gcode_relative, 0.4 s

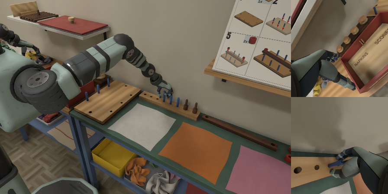R 646 -303 63, 0 0 -100, 70 -71 0, 31, tips 13 17 105, 20 61 105, 6 61 105, -8 34 55. L 361 422 208, 0 0 -100, -100 0 0, 81, tips 13 10 103, 18 -89 104, 3 -89 105, -11 -90 102. Base. Camera -165 -699 694, 69 44 -58, 55 -84 2

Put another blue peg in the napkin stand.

T1 G91 G1 X-0.2 Y0.1 Z0.0 A0.0 B0.0 C0.0 S21.3
T1 M100 (thumb) 0.1 4.9 0.0
T1 M100 (index) 0.0 -4.9 0.0
T1 M100 (middle) 0.0 -4.9 0.0
